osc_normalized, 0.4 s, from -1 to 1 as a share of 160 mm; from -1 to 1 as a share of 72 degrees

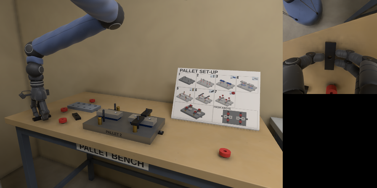R 619 74 862, 0 0 -100, 60 80 0, 28, tips 0 -26 158, 15 24 160, -15 24 160. Base. Camera -187 -543 1239, 96 10 -26, 10 -99 1

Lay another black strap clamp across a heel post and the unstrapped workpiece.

[-0.002, 0.000, -0.004, 0.000, 0.000, 0.000, 0.72, 0.000, 0.031, -0.022, 0.000, -0.023, -0.015, 0.000, -0.022, -0.015, 0.000, 0.000, 0.000]
